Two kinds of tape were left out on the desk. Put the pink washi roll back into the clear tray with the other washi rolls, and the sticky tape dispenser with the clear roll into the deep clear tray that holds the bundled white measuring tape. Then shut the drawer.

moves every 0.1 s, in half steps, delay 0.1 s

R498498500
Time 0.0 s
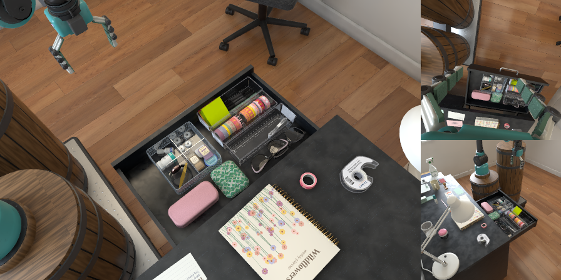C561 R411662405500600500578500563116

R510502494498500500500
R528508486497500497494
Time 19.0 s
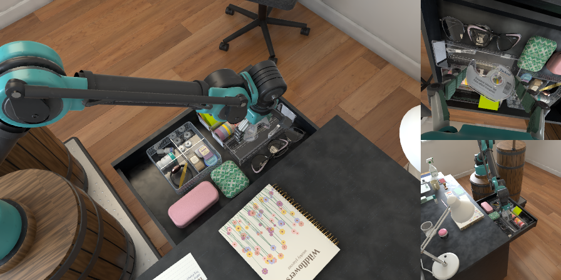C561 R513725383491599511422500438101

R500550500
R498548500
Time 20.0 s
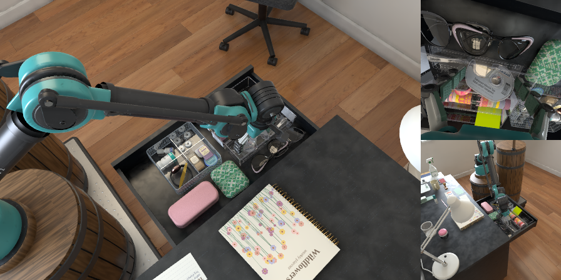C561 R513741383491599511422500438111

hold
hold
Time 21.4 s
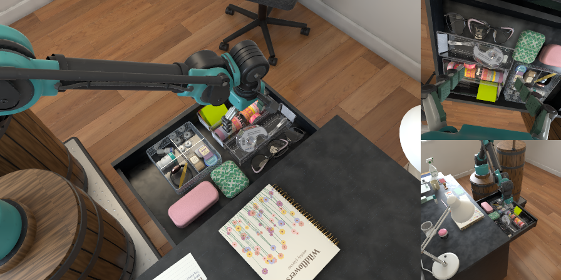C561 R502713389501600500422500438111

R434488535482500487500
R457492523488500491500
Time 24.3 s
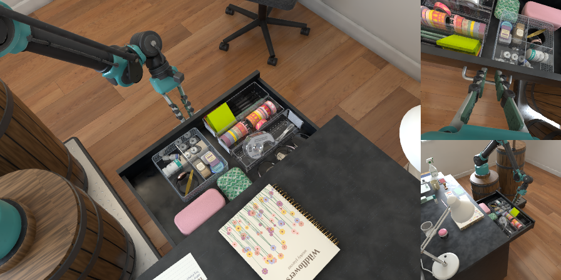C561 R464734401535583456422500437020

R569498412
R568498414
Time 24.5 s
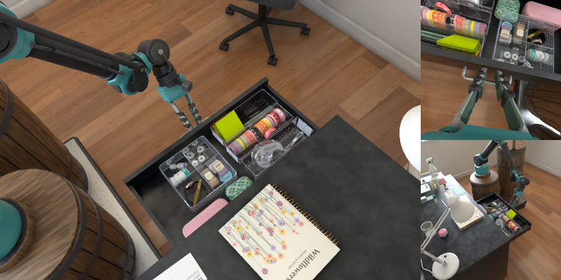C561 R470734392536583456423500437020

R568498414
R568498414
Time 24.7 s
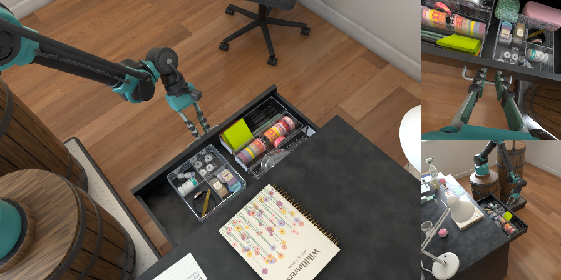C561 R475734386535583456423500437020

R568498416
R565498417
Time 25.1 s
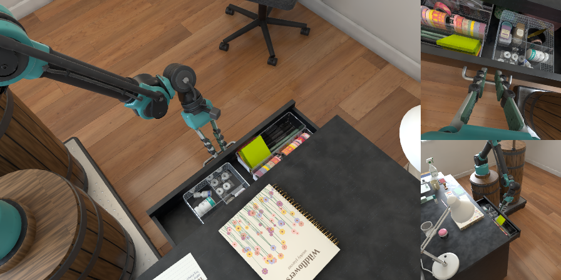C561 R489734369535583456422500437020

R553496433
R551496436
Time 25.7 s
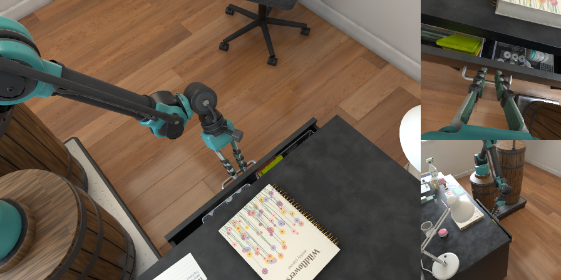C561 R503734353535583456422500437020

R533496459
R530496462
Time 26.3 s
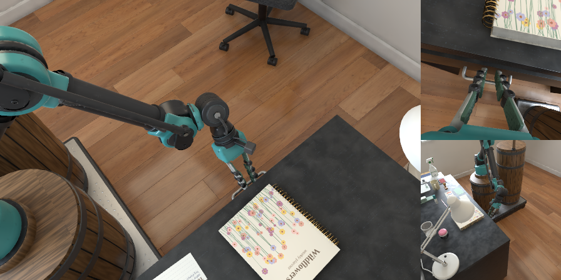C561 R509734345535583456422500437020

R510496486
hold
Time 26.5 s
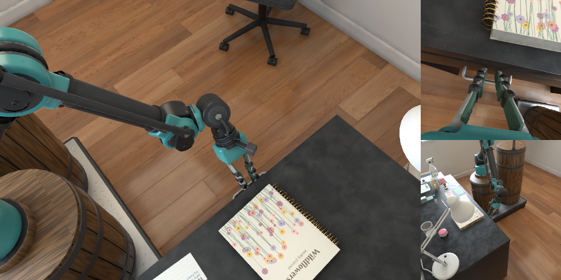C561 R509734345535583456422500437020

hold
hold
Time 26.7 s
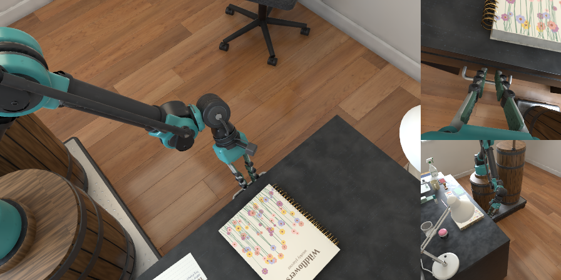C561 R509734345535583456422500437020

hold
R498494501497500497518
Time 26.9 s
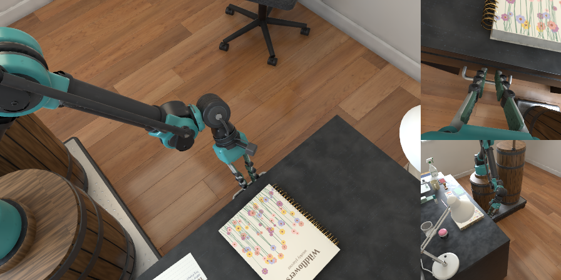C561 R509734345535583456422500437020

R484490517497500497540
R462476544499500498540
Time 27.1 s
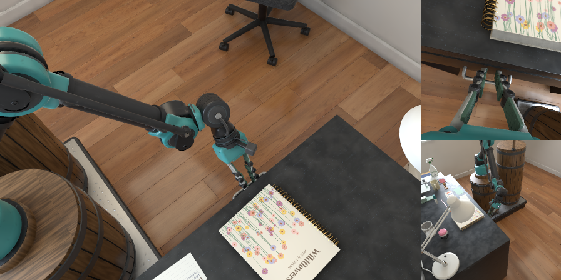C561 R508733346535582456422500437020

R447462565499500498540
R442446570498500500540
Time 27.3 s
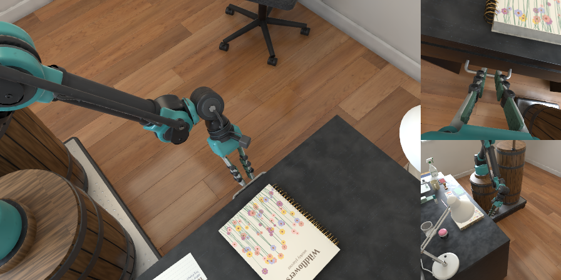C561 R502730353536582455422500437026

R445438565500500500540
R457448549500500500540
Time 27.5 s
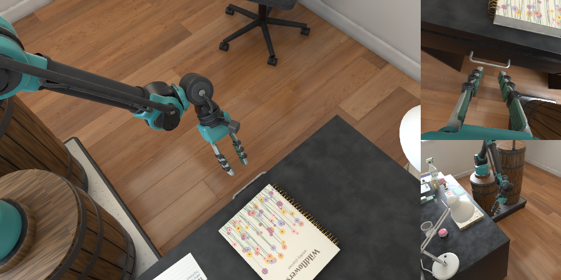C561 R498725358536582455422500437045

R474466533500500500540
R488482516500500500540
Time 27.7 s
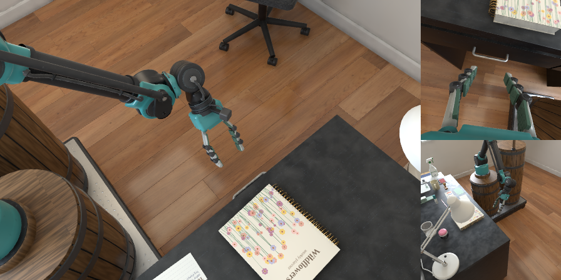C561 R493719364536582455422500437080

R495492505500500500536
hold
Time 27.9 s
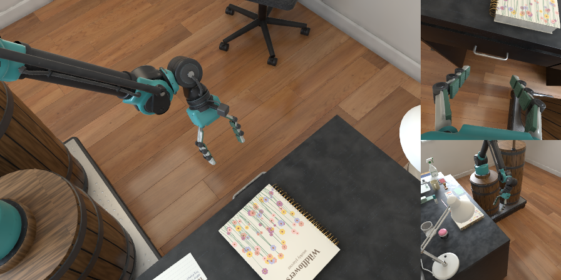C561 R493719365536582455422500437100

hold
hold
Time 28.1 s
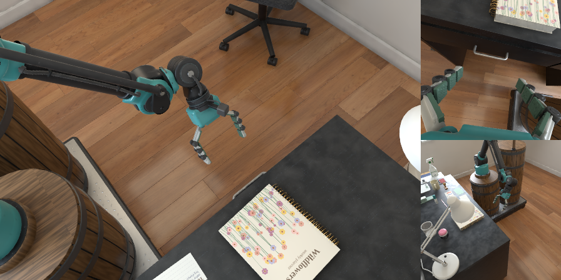C561 R493719365536582455422500437116

hold
hold
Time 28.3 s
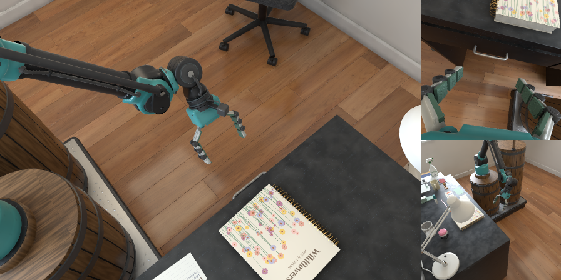C561 R493719365536582455422500437116

hold
hold
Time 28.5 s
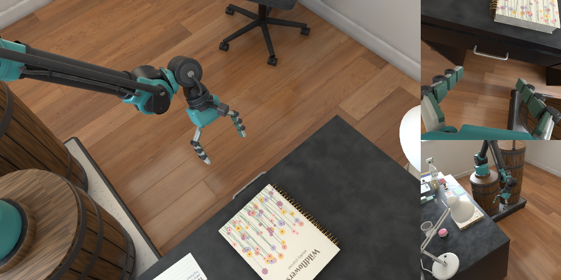C561 R493719365536582455422500437116

hold
hold
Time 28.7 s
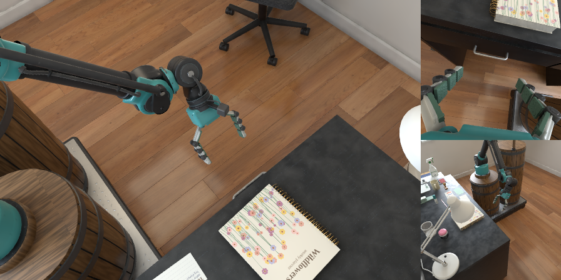C561 R493719365536582455422500437116

hold
hold
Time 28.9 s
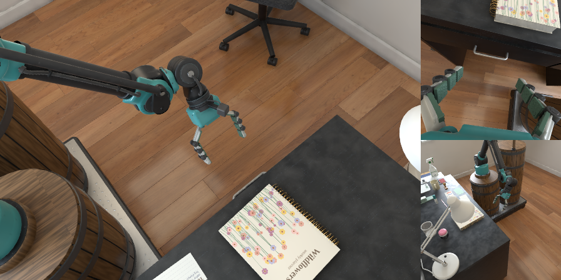C561 R493719365536582455422500437116

done
